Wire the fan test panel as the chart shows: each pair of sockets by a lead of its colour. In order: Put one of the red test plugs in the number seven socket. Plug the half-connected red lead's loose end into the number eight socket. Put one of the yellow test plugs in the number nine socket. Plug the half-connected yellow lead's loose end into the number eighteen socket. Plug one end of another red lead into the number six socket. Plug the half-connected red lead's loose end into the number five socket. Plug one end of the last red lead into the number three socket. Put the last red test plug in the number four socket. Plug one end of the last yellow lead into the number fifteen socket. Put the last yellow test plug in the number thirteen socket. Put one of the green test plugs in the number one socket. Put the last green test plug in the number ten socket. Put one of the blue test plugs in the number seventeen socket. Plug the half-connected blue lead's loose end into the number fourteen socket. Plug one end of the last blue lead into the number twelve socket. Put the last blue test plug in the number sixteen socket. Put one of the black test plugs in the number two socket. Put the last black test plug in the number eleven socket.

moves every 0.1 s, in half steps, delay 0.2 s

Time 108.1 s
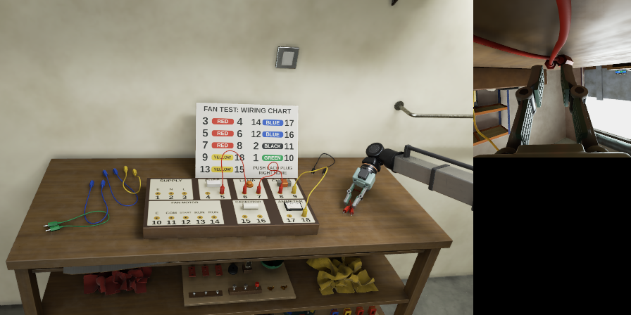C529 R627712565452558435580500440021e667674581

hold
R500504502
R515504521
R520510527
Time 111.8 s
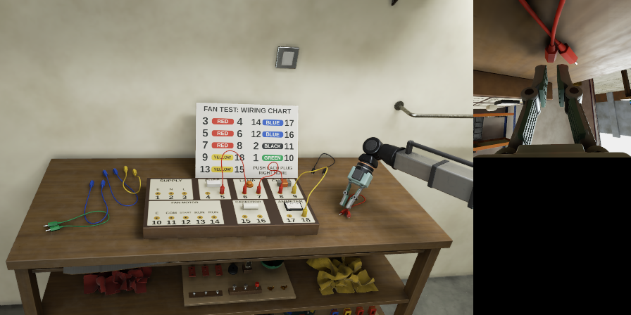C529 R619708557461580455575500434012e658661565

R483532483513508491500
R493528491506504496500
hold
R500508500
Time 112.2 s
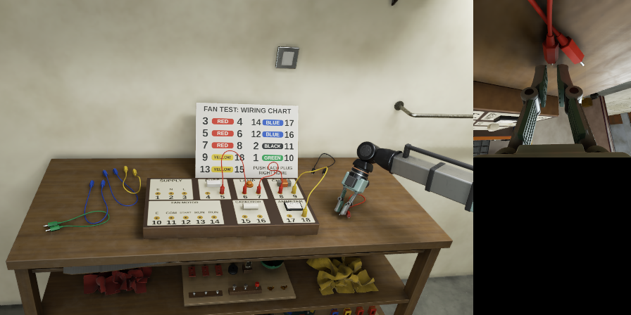C529 R615712552467588466571500429012e651659553

hold
R500500500500500500488
hold
hold
hold
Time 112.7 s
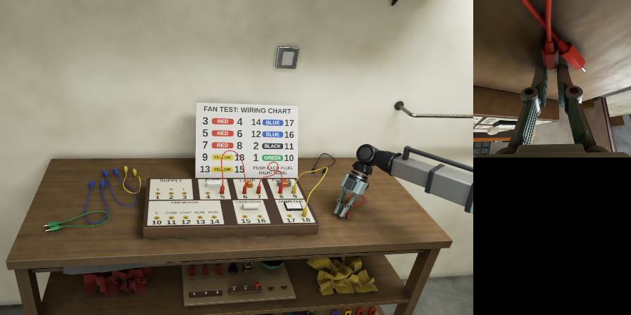C529 R615714552466588467570500429012e651661552

hold
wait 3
R496500500500502500500
R492500501500504500500
R482500499500510500500
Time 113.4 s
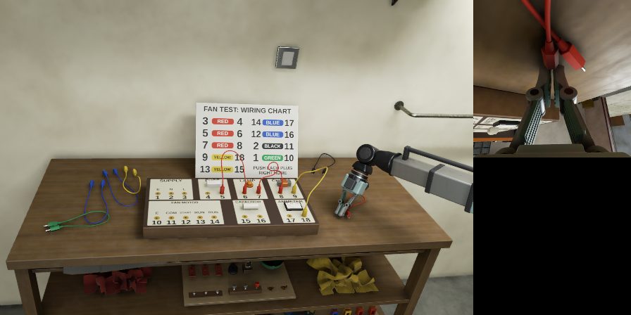C529 R615714552466588467570500429002e651661552

R476500498500514500500
R470500498500516500500
R468500498500516500500
R474500498500514500500
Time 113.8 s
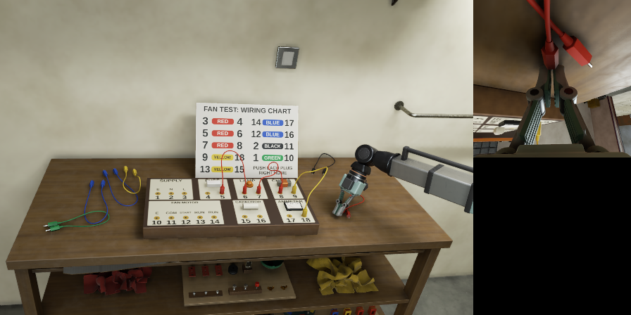C529 R612714552465588469566500425002e649661552

R480500499500510500522
R490500499500506500500
hold
hold
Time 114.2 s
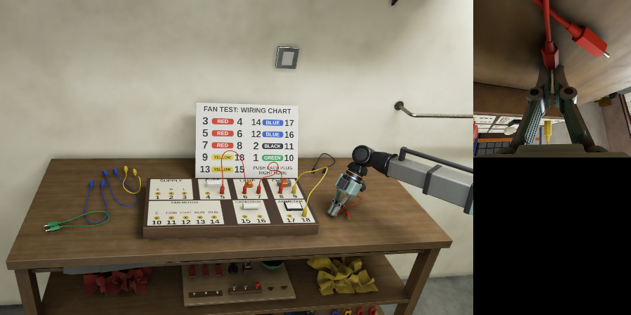C529 R608714552463588471561500421002e647661550

hold
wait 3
R504498504498500504495
R509498509493500510500
R515498513485500521500
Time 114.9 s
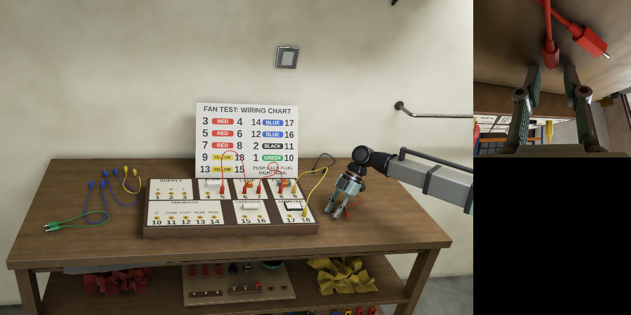C529 R608714552463588472560500420028e646661550

R521498515476498532500
R525500518469498540500
R527500520469496540500
R527500520478498531500
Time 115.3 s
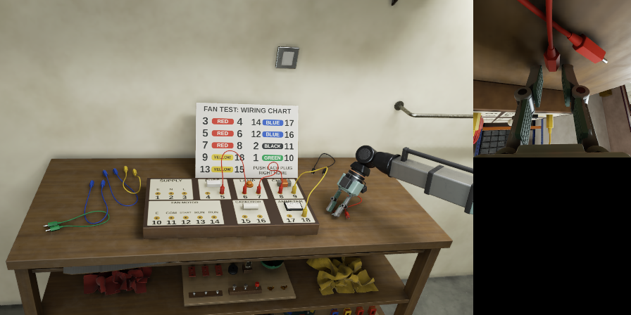C529 R610714553455582466560500420023e652664554

R523500518487498517500
hold
R508500505498500502477
hold
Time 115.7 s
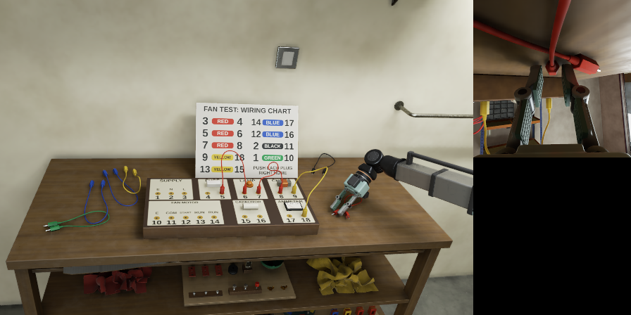C529 R614714557441567455561500421023e662671563

hold
R500500500
hold
hold
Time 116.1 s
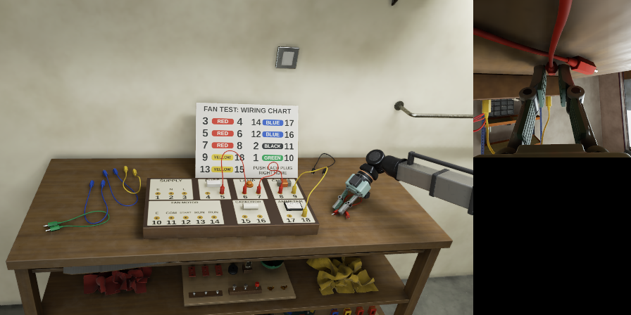C529 R615714557441566454561500421014e663672563

R500486500
R500466502
R498428502502498498500
R498394504504496494500
R494366502509492489500
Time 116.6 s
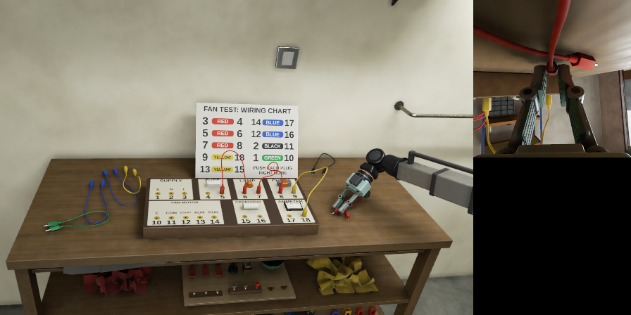C529 R615712557441566454561500421014e663670563

R492352501513488483500
R488346499520482477500
R488346499524476474500
R486350497530470470500
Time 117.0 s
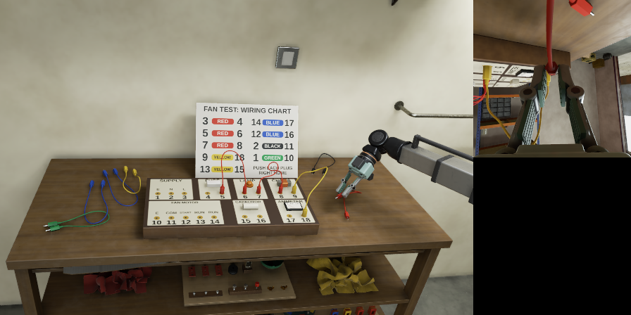C529 R614693558446571455564500423014e660651563

R486356495536468466500
R484362495542464465500
R484364495544464465500
R484364495546462467500
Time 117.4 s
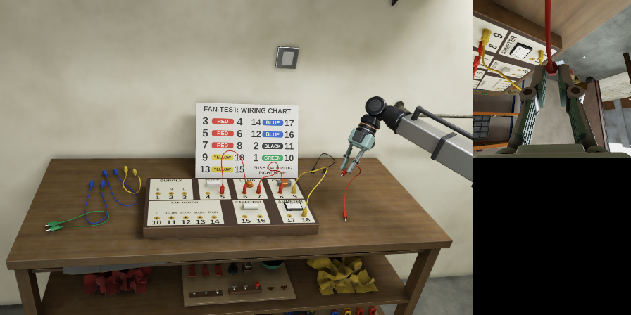C529 R612668557465585461575500434014e648623561

R484364495548462469500
R484364497550462473500
R482364501550462477500
R478364504547462481500
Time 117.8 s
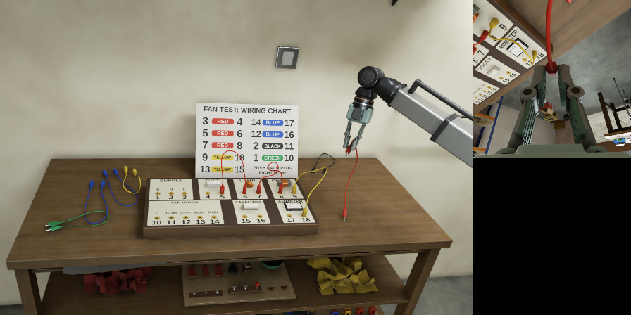C529 R610645557489597481587500451014e633597551

R471364508545462485500
R459364509543464487500
R447366508541464491500
R432368499539464493500
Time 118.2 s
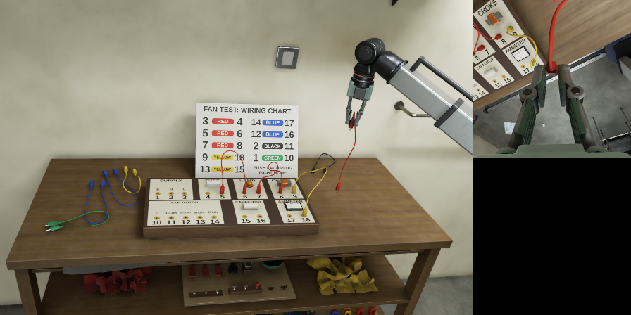C529 R606623557502600507596500471014e623576539

R417374488536462496500
R402384473536462498500
R387398458534462500500
R375424445534464502500
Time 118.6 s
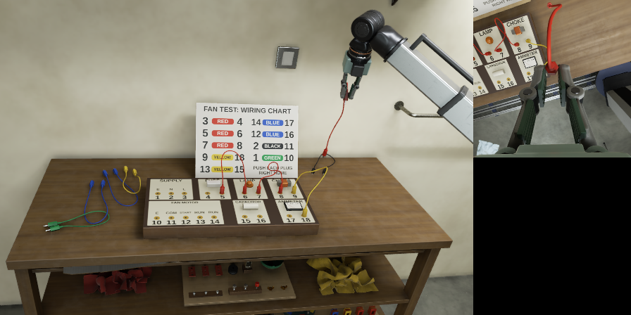C529 R598604558503596527599500489014e613559529

R366450439532464504500
R360478440530466504500
R357494446526470506500
R357506458522474505500
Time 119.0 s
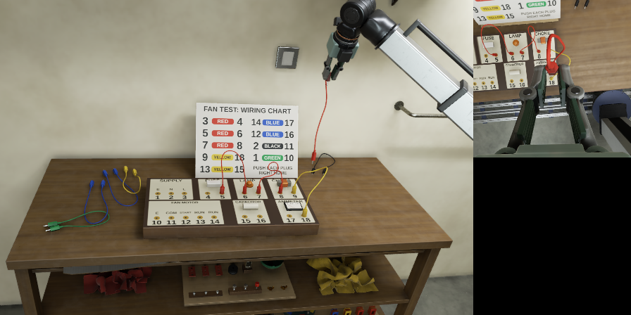C529 R579588551495589545599500511014e600549514

R360512470518480505500
R365514485512486505500
R372516493
R388512502502496502500
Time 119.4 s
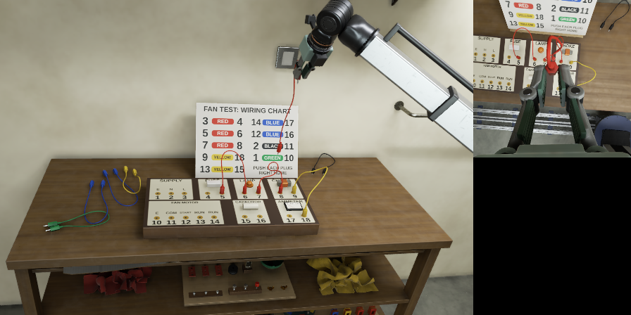C529 R553587542484581557596500528014e583552503

R409510506
R441504506
hold
R492500501
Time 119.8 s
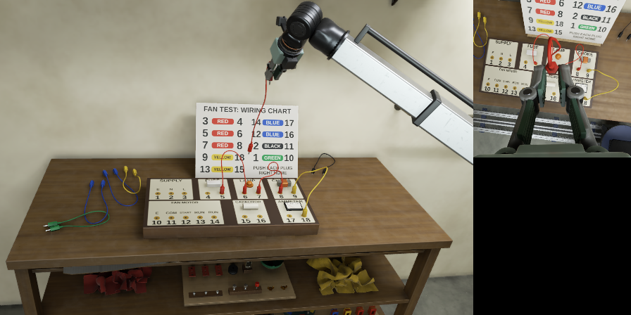C529 R534589542481579558595500531014e566555502

hold
hold
B500502500
B500507500
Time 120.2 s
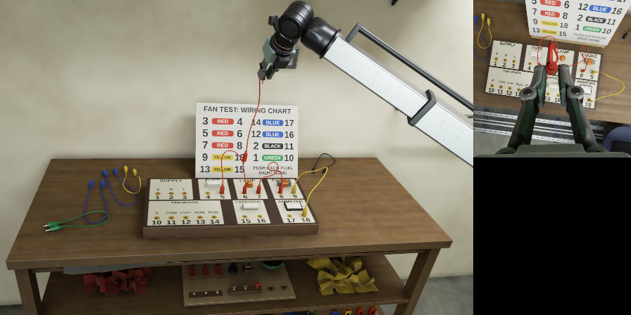C529 R530589542480579558595500532014e563555503

B500516500
B499526500
B499535501
B500542501
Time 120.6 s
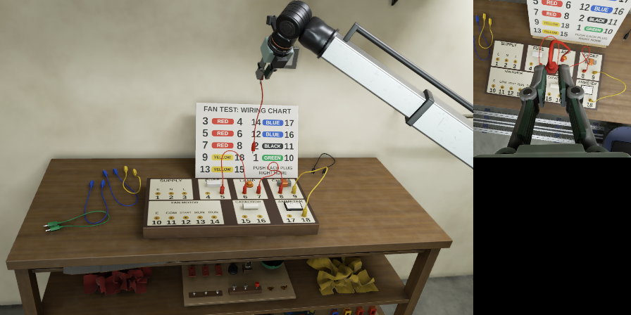C529 R528589542480579558595500532014e560555502

B500549501
B499556500
B499562501
B499566501
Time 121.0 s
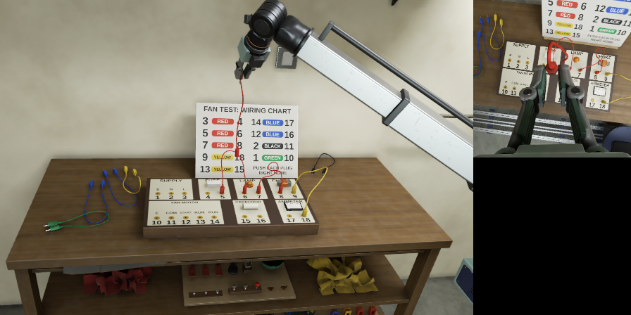C529 R511589539480579558595500532014e543555499

B499569501
B500571501
B500572501
B499571501
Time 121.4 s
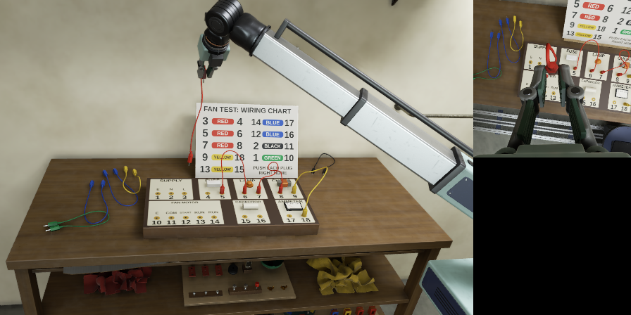C529 R483589533480579558595500532014e516555494

B499570501
B500567501
B500563500
B499558500
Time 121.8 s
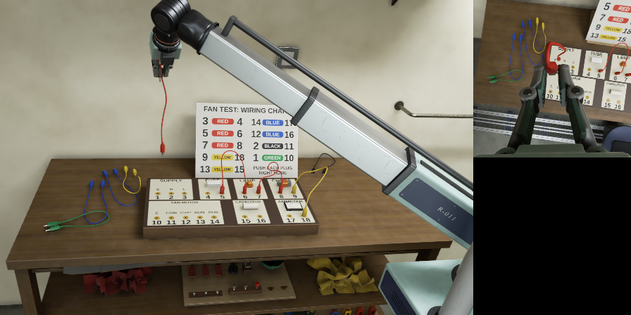C529 R453589527480579558595500532014e486555488

B499553501
B500546501
B500538501
B500529500
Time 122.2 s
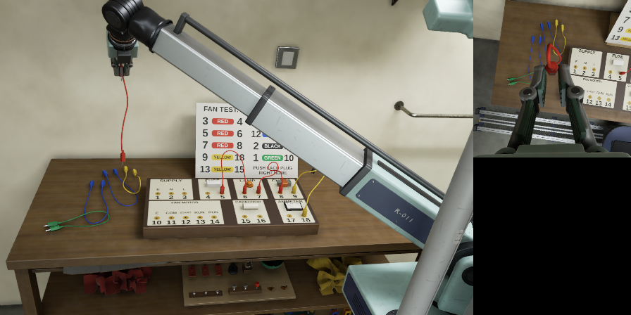C529 R428589522480579558595500533014e461555483

B500520500
B500511500
hold
hold
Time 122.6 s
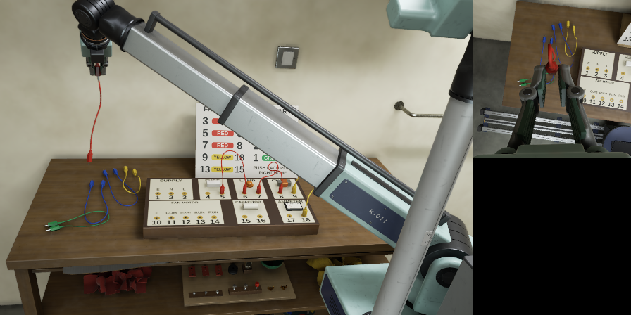C529 R414589520480579558595500533014e448555481

hold
hold
hold
hold
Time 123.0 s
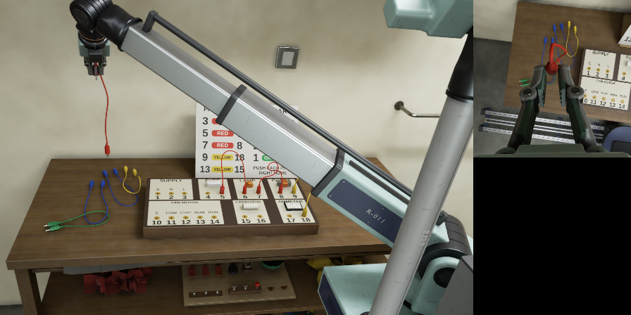C529 R414589520480579558595500533014e447555481

R500512494
R499530486498500500500
R498560474490500497500
R497586462479500492500
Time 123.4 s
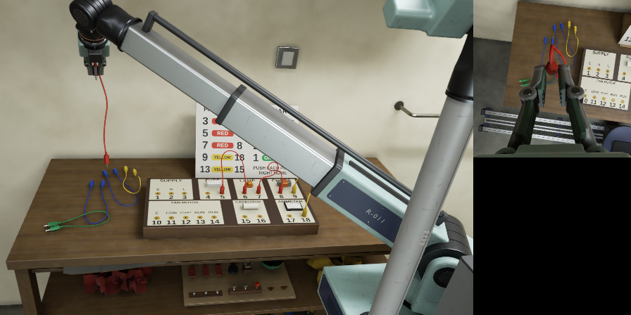C529 R414589520480579558595500533014e447555481

R495602456461500487500
R497606456443500479500
R501608464432500477500
R506608472428500474500
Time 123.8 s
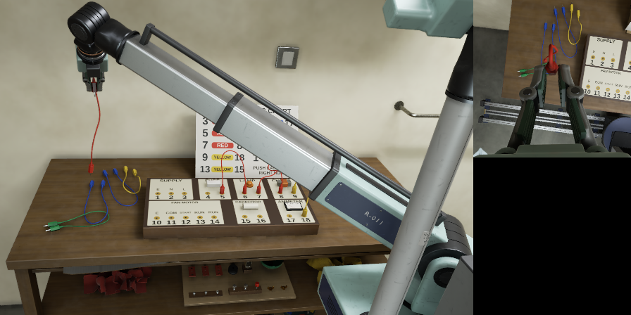C529 R413601515483585550595500533014e445563480

R511612483428500476500
R517618493433500479500
R524630504451500484500
R531642512471500490500
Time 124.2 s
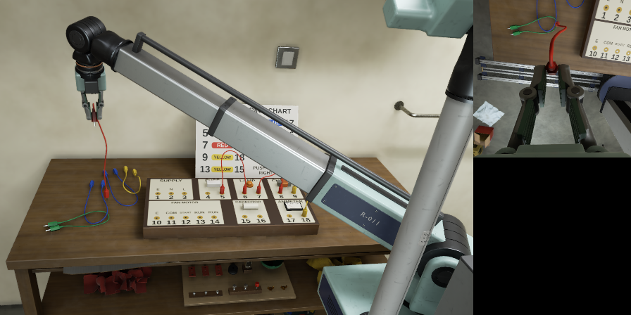C529 R414620509495599514595500533014e439572494

R541650517492500497500
R548650526508502503500
R559642535523500508500
R567630541535500513500
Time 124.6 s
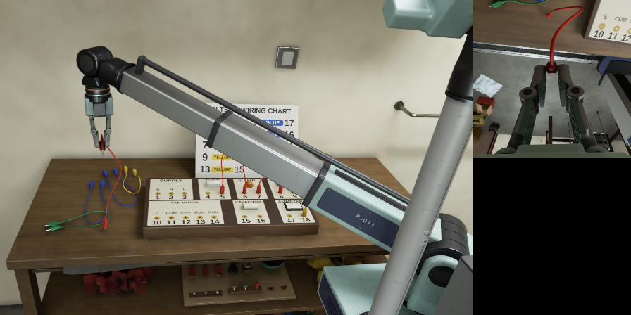C529 R418642511503600493595500532014e439591506

R578614550545500516500
R587596561549500516500
R597578570551500516500
R604562576551500516500
